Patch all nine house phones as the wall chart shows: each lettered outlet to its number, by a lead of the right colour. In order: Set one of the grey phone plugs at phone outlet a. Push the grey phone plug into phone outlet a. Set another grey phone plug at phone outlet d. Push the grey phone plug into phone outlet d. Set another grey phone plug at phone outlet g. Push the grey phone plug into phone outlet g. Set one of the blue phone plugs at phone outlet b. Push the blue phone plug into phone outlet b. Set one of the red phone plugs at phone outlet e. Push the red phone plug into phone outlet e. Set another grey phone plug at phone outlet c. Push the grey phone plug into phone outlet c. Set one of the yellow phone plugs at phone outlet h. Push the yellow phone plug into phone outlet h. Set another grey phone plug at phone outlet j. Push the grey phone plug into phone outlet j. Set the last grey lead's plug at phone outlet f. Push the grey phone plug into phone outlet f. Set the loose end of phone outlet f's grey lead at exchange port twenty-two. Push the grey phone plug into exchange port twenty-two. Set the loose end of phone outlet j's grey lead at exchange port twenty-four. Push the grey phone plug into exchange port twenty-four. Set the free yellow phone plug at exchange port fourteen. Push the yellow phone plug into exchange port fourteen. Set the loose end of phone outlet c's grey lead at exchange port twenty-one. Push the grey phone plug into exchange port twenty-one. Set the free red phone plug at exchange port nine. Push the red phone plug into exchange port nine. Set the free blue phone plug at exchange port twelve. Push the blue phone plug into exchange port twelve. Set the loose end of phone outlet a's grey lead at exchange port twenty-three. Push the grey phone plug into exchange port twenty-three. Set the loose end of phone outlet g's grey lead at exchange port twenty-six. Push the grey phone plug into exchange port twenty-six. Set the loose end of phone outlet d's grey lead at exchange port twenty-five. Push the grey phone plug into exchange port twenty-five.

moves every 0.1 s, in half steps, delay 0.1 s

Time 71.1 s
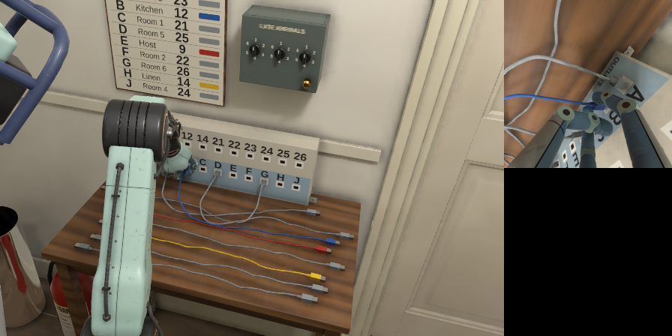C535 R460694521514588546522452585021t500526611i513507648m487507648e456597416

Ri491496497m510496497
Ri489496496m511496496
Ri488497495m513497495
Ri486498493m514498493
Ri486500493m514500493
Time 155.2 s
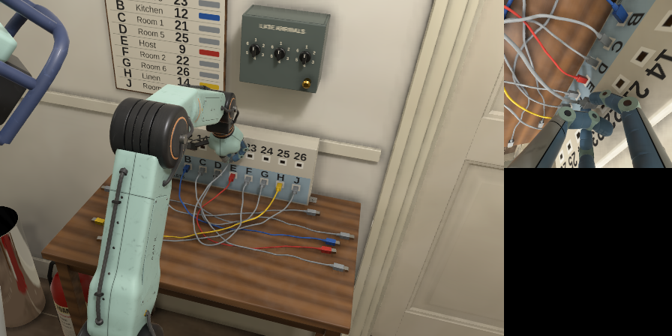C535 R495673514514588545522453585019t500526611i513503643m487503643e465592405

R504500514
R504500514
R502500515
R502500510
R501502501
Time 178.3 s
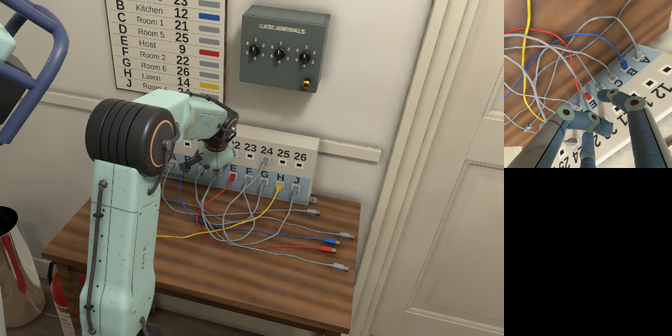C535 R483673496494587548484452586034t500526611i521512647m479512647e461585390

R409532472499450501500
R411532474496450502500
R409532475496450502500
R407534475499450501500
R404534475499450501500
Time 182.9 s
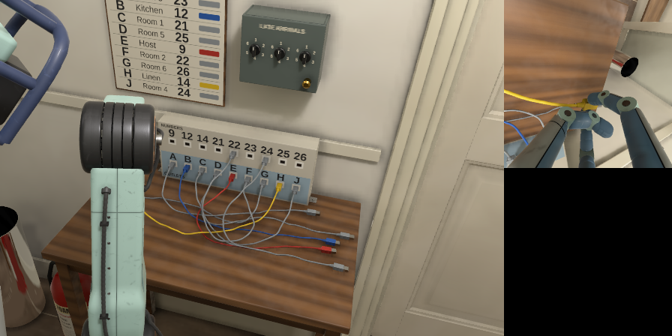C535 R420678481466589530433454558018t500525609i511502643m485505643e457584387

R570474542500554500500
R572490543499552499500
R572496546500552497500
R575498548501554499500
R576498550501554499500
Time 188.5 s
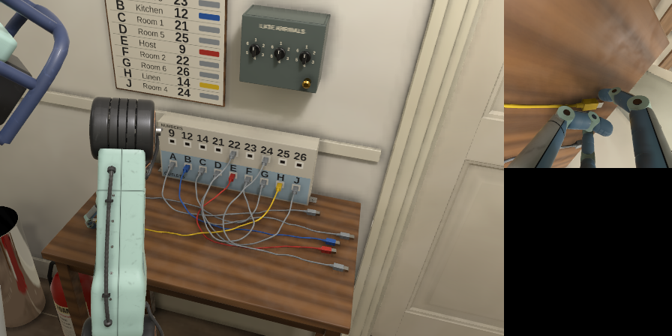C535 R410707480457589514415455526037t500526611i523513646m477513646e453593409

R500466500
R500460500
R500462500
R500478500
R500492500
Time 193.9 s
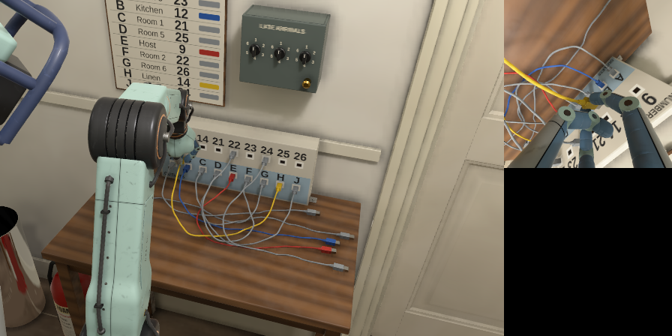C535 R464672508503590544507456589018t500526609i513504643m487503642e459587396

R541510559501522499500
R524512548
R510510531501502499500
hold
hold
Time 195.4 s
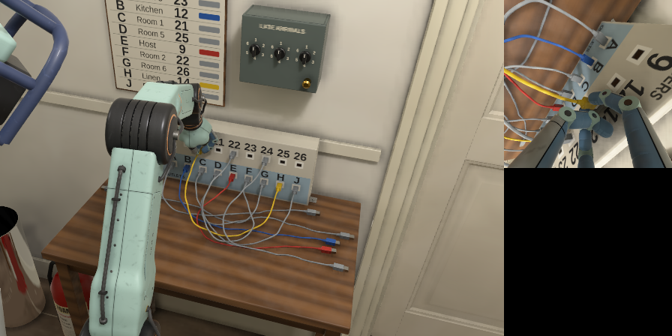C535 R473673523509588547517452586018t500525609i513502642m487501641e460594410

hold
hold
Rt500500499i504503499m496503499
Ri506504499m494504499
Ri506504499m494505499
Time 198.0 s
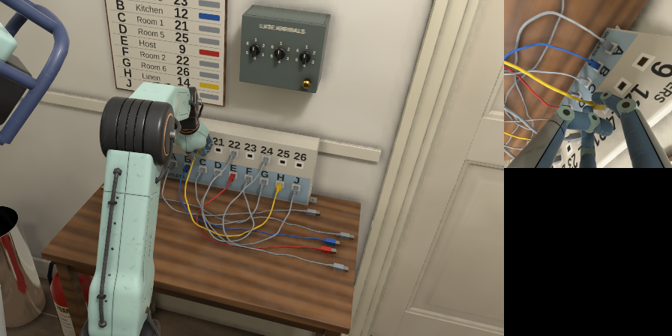C535 R471673518509587548518451586020t500526611i512507647m488507648e460591405

Ri495498499m508497497
Ri492497498m510497497
Ri489496497m511498496
Ri487496495m512499495
Ri485497493m512501495
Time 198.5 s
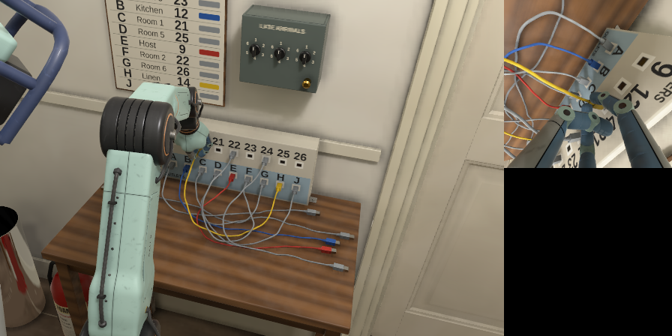C535 R471673518509587548518451586016t500526611i511505649m490504648e460591405

Ri487499494m511503495
hold
R500502503
R502504507
R503502511
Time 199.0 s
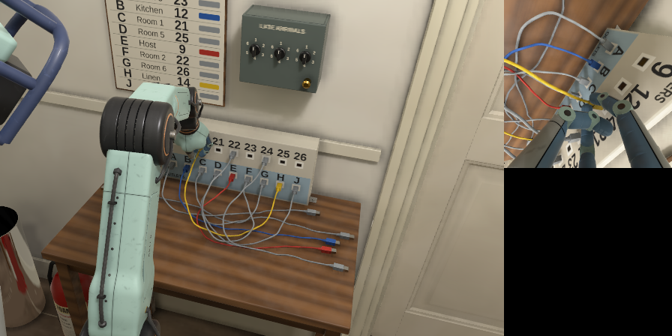C535 R471674518509587547518452586016t500526611i510505648m489504648e460591406

R504500514
R505500515
R505500515i498504499m503504500
R506500514i496508498m505508500
R506498511t500500497i496512498m506511500
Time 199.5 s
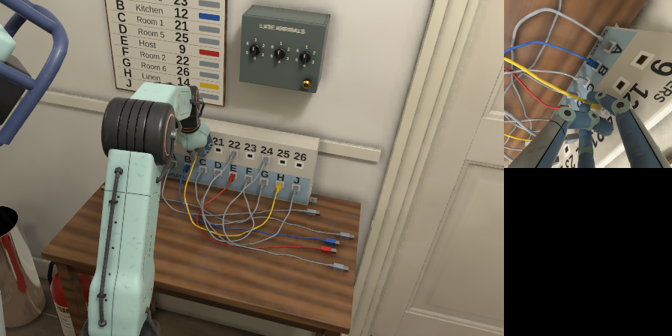C535 R472674519509588547518452586015t500526612i511500647m489500646e460592407

R503500511i495511498m504512500
R498502511i494510499m503512501
R498506511i491509500m502513502
R502506510
R504504504
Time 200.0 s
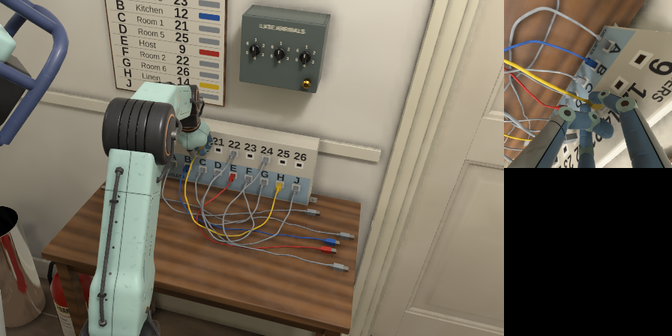C535 R472674520509588547518452586016t500526608i512502646m490501646e460593408

R503502500
R501502499
hold
hold
hold
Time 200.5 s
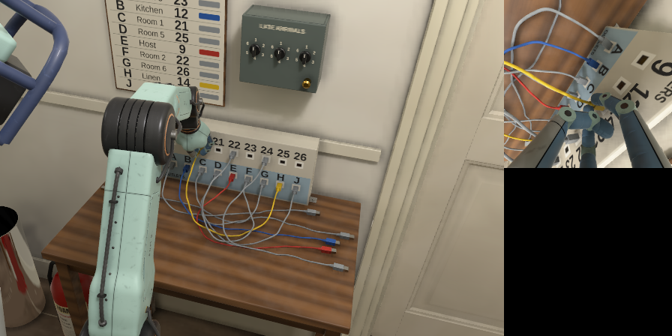C535 R472674519509588547518452586019t500526609i511508648m489507648e460592407

Rt500499498i507504499m494504499
Rt500499499
Rm494504499
R500500503i508505500m492505500
Rt500500501i506503501m495503501
Rt500501502i503501501m497501501
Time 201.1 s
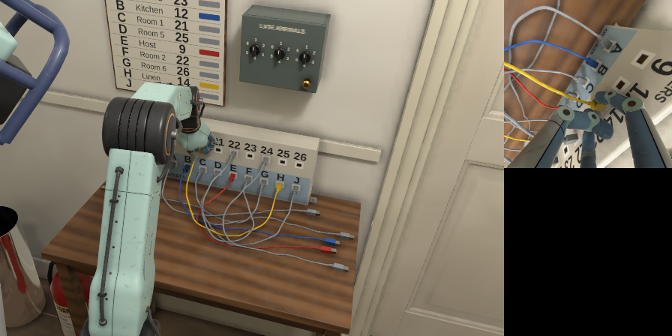C535 R472674520509587548518452586029t500525607i518512646m482512646e460592407

hold
Rt500500503i500499500m500499500
Rt500500502
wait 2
R516484485500502500500m500500499
R535468467500506500500
R554466449500516500500
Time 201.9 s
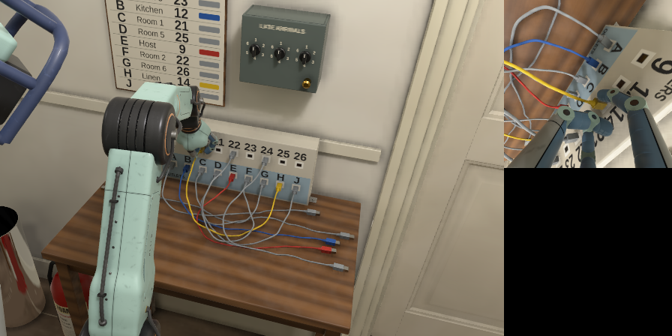C535 R473673519510587548518451586033t500525611i521512647m479512647e460592406

R566478438499526501500
R579496431497538500500
R587514427497546500500
R588524429497550500500
R587530430497552500500
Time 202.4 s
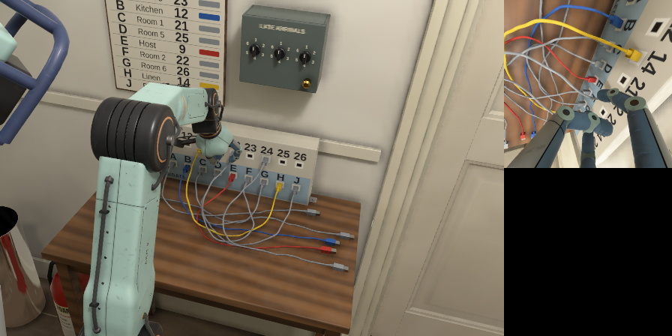C535 R495670499523588542545452575034t500526611i521512647m479512646e461586393

R580530435499552499500
R580530438499554499500
R578528441497554500500
R580530441497554500500
R580530441497552500500
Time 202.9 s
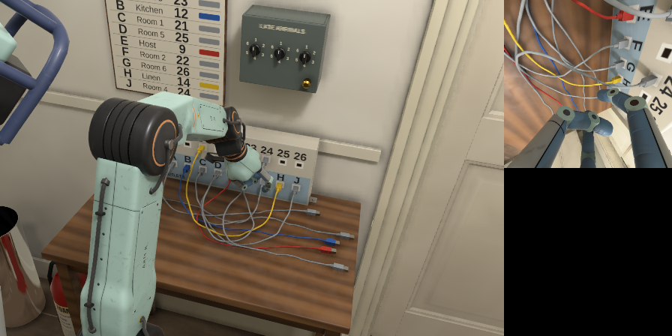C535 R515677483538588527573453549034t500526611i521512647m479513646e462586392

R580530441497552500500
R583530440497552500500
R587532439497552500500
R592536437499552499500
R593538441500548500500
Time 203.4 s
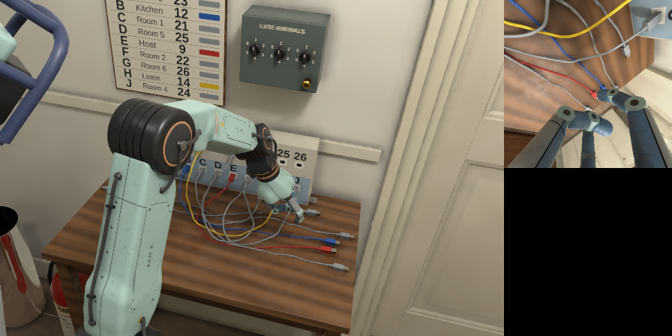C535 R538685465545589505589455509034t500525611i521512647m479513646e468589398

R589536446500540500500
R580536451499534499500
R566530460499524499500
R552524469499514499500
R530514481
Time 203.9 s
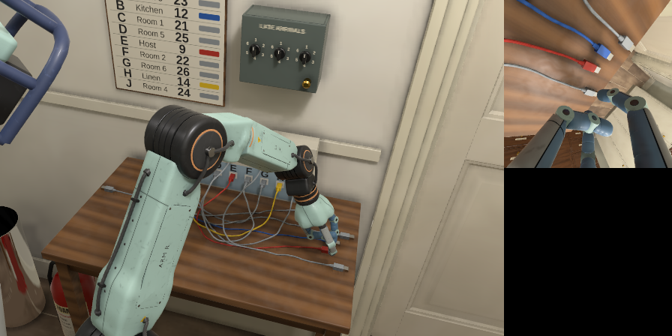C535 R560694450543590489587456478034t500526611i521512647m479513646e480595404

hold
hold
hold
R500526500
R500550497
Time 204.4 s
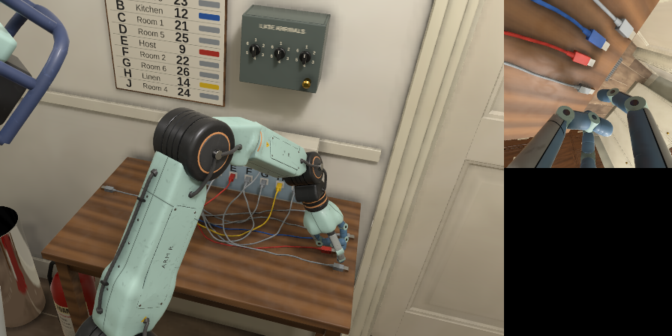C535 R564696448543589488586455476034t500526611i521512647m479513646e482596405

R501552499
R499540499
R499522499501500499500
hold
hold
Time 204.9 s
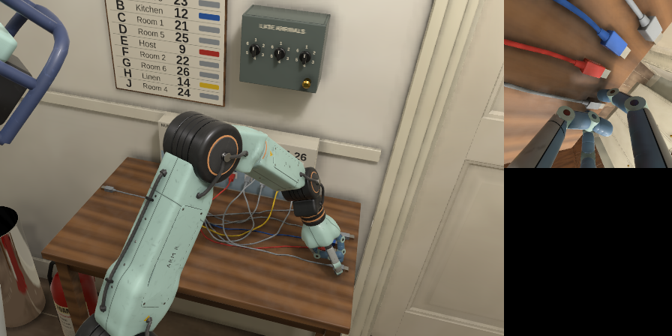C535 R564707448544589488586455476034t500526611i521512647m479513646e485599408

R500500500
Ri492495499m506496501
Ri487492494m513492494
Ri486492493m514492493
Ri486492493m513492493
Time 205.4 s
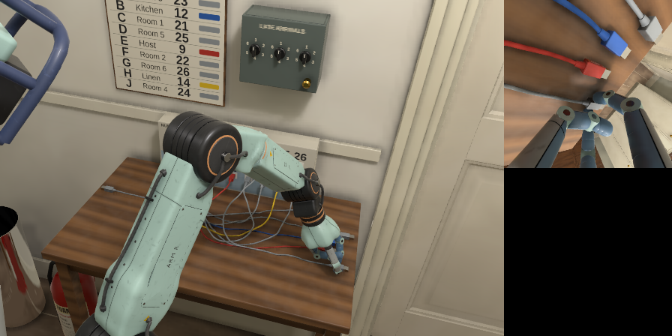C535 R564707448544589488586455476022t500525611i514507644m486508644e485599408

Ri486495492m514494492
Ri485497492m515496492
Rm515498492
Ri486499493
Rt500500499
hold
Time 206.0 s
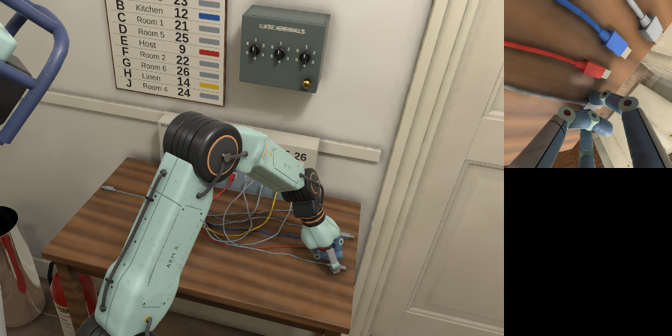C535 R564707448544589488586455476018t500526611i512503643m487504643e485599408

hold
R494472503500496500500
R490442505500492500500
R485418505500484500500
R483406507500476500500
R478390507500468500500
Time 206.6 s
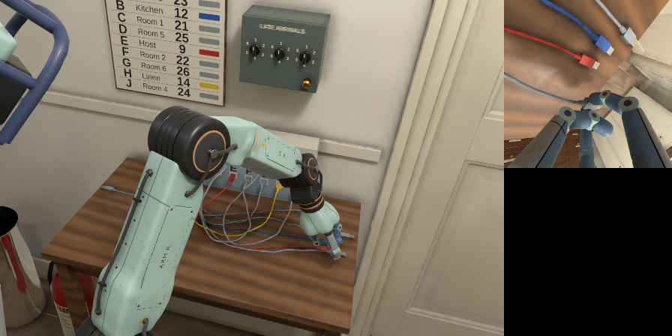C535 R562693449545589492588454484018t500526610i512503643m487504643e480595404

R471384511500464500500
R449398527500458500500
R427426545499456501500
R412456558499454501500
R404482564500450500500
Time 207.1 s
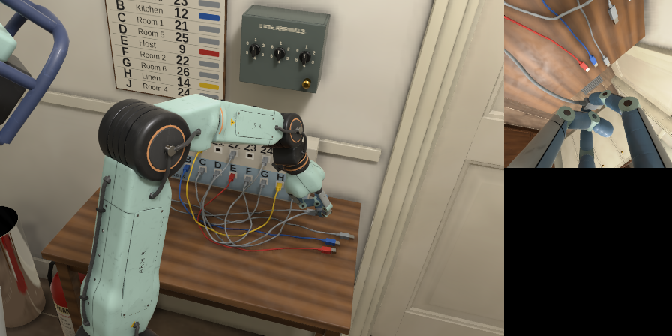C535 R548668457545589509587454517018t500526610i512503643m487504643e466586390

R402496567500448500500
R402498570500450500500
R402500570501450501500
R405500570501448501500
R406498571500448503500
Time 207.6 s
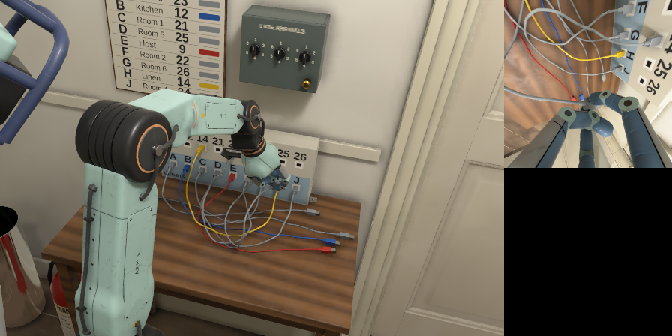C535 R521666476537589528569454556018t500526610i512503643m487504643e460583385

R405498573500450503500
R405498573501454501500
R405500576501456501500
R408502578501460501500
R415508577501464501500
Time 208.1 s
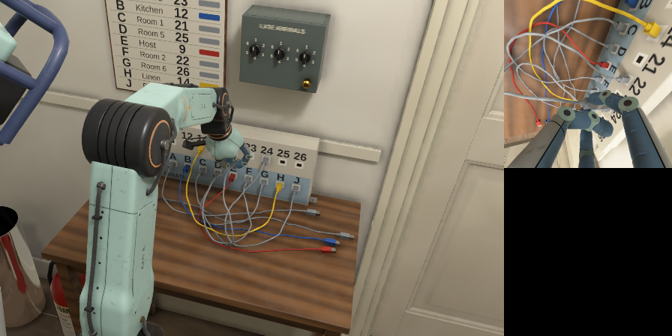C535 R493665498520589541536454581018t500526610i512503643m487504643e461585391

R434518573501470501500
R458530567501478501500
R485538556500488503500
R498538544501494501500
R503524524
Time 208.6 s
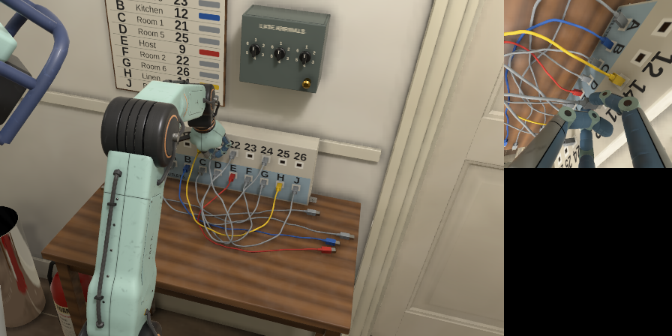C535 R483672514512589544522455586018t500526610i512503643m487504643e462590403

hold
hold
hold
hold
R502500507500502500500
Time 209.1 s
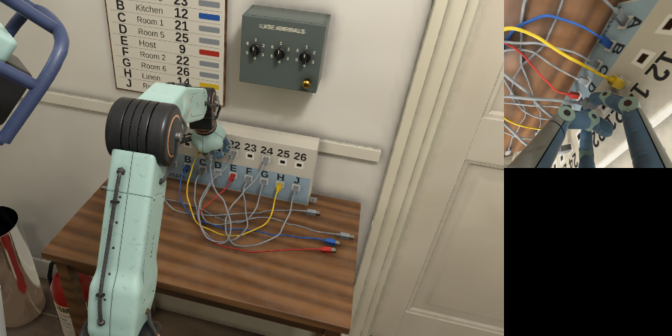C535 R483674516512589545521454586018t500526610i512503643m487504643e462592406

R504500514500504500500
R504502517
R502500515
R504500514
R504502514
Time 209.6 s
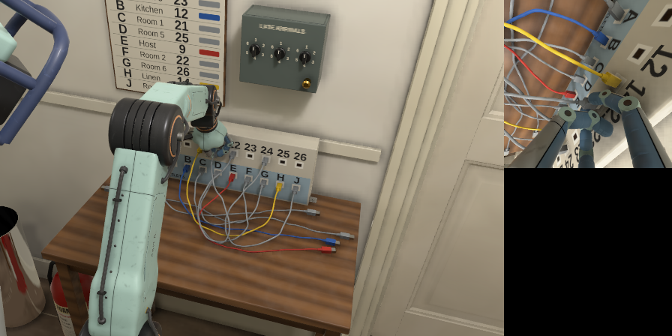C535 R484673519512589544523454586018t500526610i512502642m487502642e463593409

hold
R500500503
R500500500
hold
hold
Ri506504499m494504499
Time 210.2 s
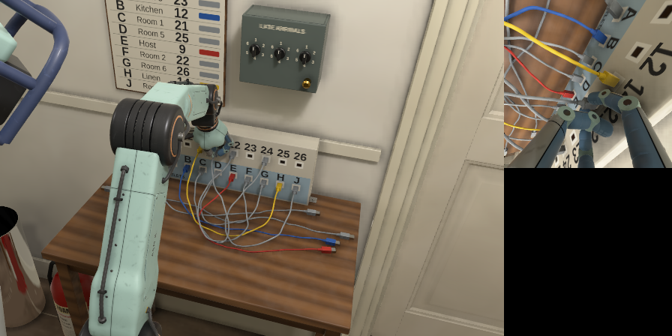C535 R484673520513589545523454586018t500526610i512501642m487502642e463594410

hold
Rt500500497i506505499m494505499
Ri506504499m494504499
Ri507505502m493505502
Ri503504504m498504504
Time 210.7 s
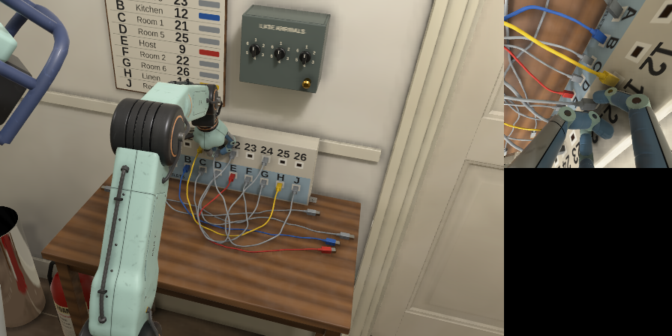C535 R484674520513589545523454586029t500525608i520506640m480507640e463594410

Ri498502503m503502503
Ri496501502m504501502
Rt500500501i498501502m502501502
Rt500500502i500502503m500501503
Rt500500502i500501502
Rt500500502
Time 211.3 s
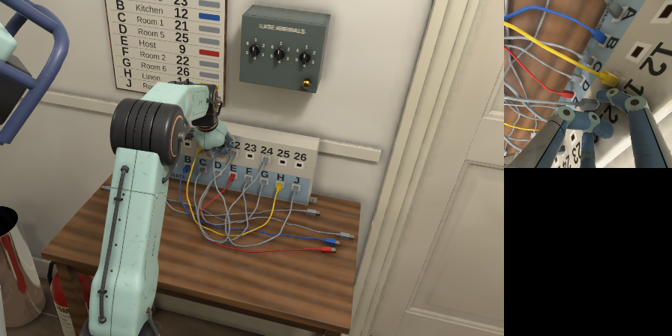C535 R484674520512589545523454586032t500526609i520511646m480511647e463594410

R498500496t500500502
R499502477
R497504462
R498502469
hold
R500502500
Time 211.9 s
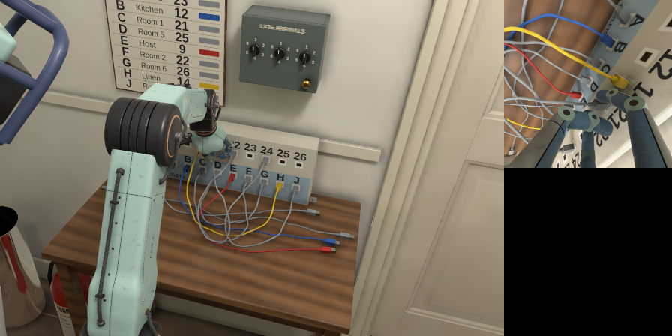C535 R484674514513588545523453585032t500526611i520511646m480511647e462591405

hold
R500500500i493497501m508496500
Rm507497501
Ri493496501m507496501
Ri493495499m507496499
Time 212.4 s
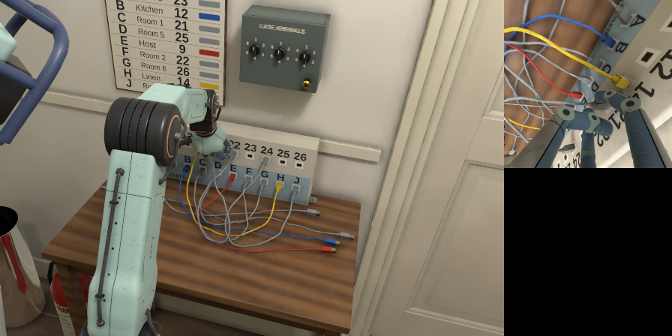C535 R484674514512589545523454586025t500526611i516509648m484509647e462591405

Ri494496499
Ri490495497m507497498
Ri489495496m508496497
Ri489497496m510495497
Ri490499495m511495495
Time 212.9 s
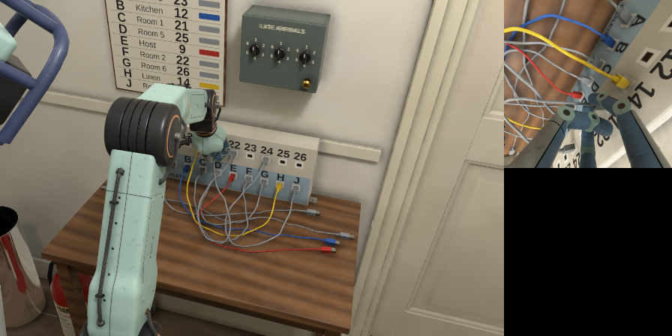C535 R484674514512589545523454586015t500526611i509503647m489505648e462591405

Ri490502495m513496494
Rt500500498i492505496m513497493
hold
hold
hold
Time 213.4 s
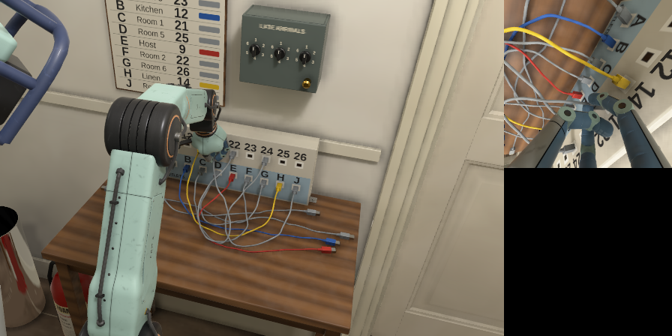C535 R484674514512589545523454586014t500526610i510504647m492505647e462591405

R496498504
R492498509
R495498512
R501500514
R505500515t500500498i498503501m500504501
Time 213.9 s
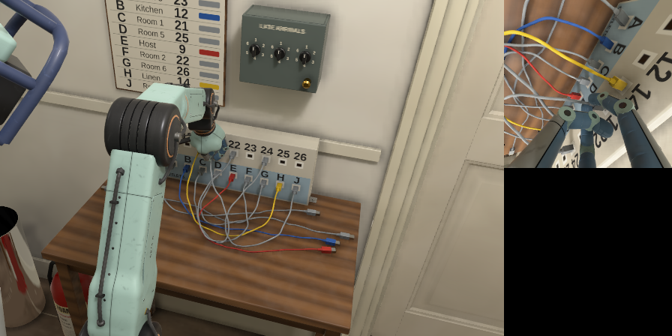C535 R483674515512589544523454586013t500525609i510503646m491502646e462592406

R505498515i497506501m500509501
R504498514i495511502m500514502
R502498513i496512503m498515503
R505498512501500499500i497513503m497516504
R508500510t500500501i498513501m500515503
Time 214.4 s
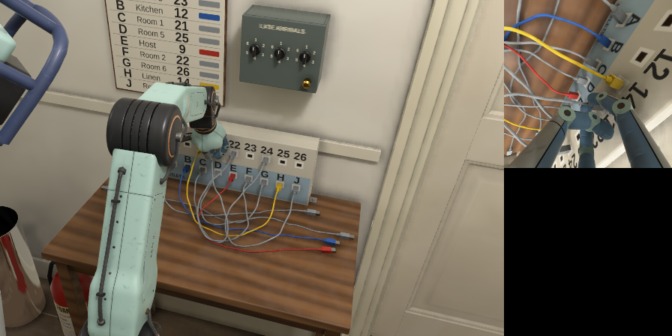C535 R483674517512589544523454586014t500526607i509503647m489502646e462593408

R506504511
R503506511t500500502i500503499m504501499
R502504507t500500502i499505498m507500498
R500502500t500500501i498507499m509501498
R499500499t500500498i496510500m510504499
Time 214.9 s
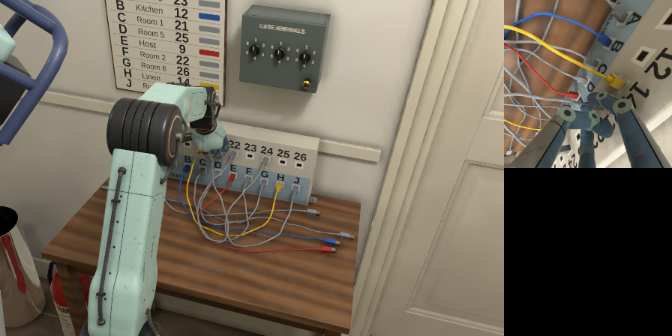C535 R484674517513589544523454586015t500525610i510502646m490503646e462593408

Ri494511500m509506499
Ri492510500m508507498
hold
Ri507504500m493504500
Ri507503500
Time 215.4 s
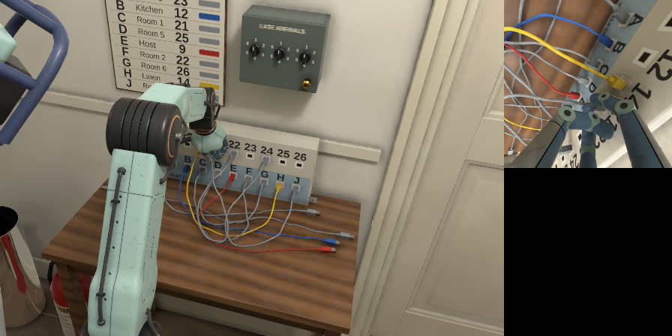C535 R483674516513589544523454586015t500526607i510506647m492505648e462592407

Rt500500501i508502499m493504499
Rt500500502i507502499m495506499
R500500500t500500502i507504500m495507499
Rt500500502i504503501m493508500
Rt500500502i501502501m494503502
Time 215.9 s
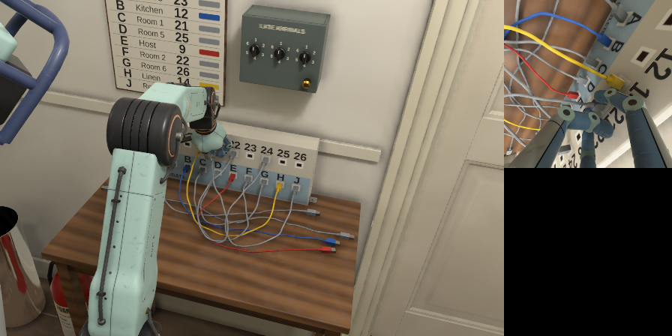C535 R484674517513589544523454586028t500526609i520509646m484510646e462593407

Rm497500501
Ri500501501
Ri500501500
hold
hold
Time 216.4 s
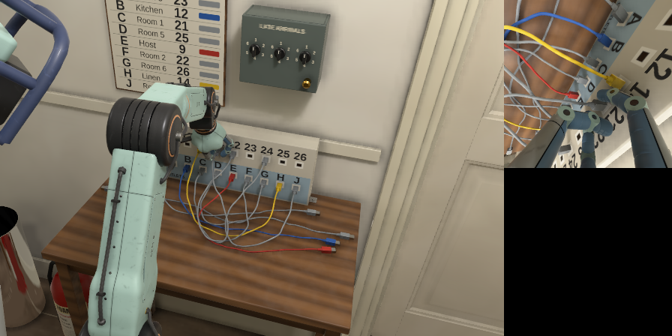C535 R484674517513589544523454586034t500526611i521512647m478513647e462592407

R513484485500502500500
R528468469500504500500
R544466454500514500500
R557476446499526501500
R572492438499536501500
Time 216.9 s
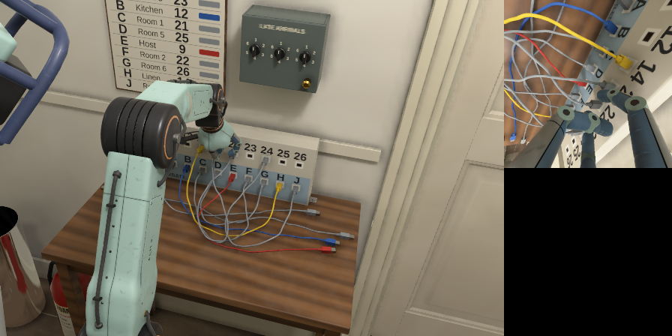C535 R491668509516589543529454584034t500526611i521512647m478513647e462590401

R583508435499542499500
R584520436499546499500
R581524443500548500500
R578526446500548500500
R578526446497550500500
